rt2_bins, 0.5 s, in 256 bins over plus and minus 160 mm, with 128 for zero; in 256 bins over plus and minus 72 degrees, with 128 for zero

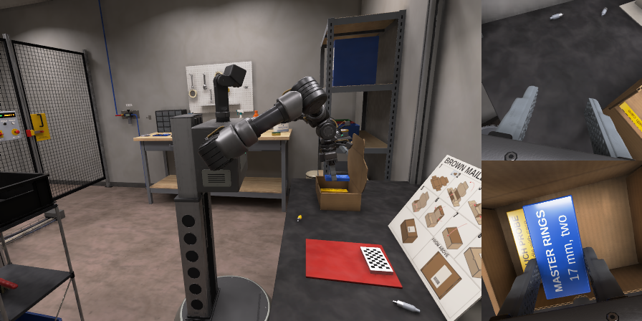R 535 13 109, 18 -1 -98, -7 -100 0, 47. L 672 224 165, 51 -57 -65, -75 -66 -1, 53. Base. Camera 281 -1149 476, -13 96 -24, 99 13 -5

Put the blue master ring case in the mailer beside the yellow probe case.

0 128 128 70 128 128 128 178 128 128 128 128 128 128 132 128 128 128
